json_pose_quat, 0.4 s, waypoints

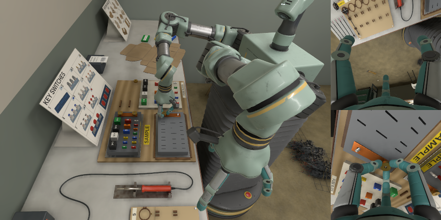R 456 -65 63, 0 0 -100, 99 -12 0, 19, tips 0 -18 146, 15 9 146, -14 9 145. L 430 439 353, 0 0 -100, 0 -100 0, 142, tips 0 82 147, 71 -41 147, -71 -41 147. Base. Camera 617 605 754, -17 -69 -70, -98 21 4
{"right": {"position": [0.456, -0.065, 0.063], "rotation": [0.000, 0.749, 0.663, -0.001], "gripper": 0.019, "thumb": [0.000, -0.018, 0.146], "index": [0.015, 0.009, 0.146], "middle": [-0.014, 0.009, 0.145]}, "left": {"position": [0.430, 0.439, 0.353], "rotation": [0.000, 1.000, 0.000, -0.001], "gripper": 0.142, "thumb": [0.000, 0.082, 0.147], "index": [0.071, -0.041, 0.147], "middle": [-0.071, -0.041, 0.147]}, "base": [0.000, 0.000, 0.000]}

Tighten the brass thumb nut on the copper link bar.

{"right": {"rotation": [0.002, 0.931, 0.364, 0.000], "gripper": 0.004, "thumb": [0.000, 0.000, 0.136], "index": [-0.010, -0.004, 0.130], "middle": [0.009, -0.005, 0.130]}}
